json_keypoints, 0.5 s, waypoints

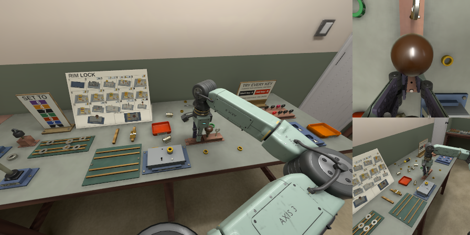R 651 -189 33, 0 0 -100, -100 1 0, 14. Base. Camera 241 -14 489, 78 -13 -61, -16 -99 0
{"arm": {"points": [651.5, -188.6, 152.9, 667.9, -188.9, 32.8, 634.3, -188.7, 32.9]}, "base": [0.0, 0.0, 0.000]}

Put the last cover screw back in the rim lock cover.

{"arm": {"points": [651.4, -188.5, 151.6, 664.5, -188.9, 31.6, 637.8, -188.6, 31.7]}, "base": [0.0, -0.1, 0.000]}
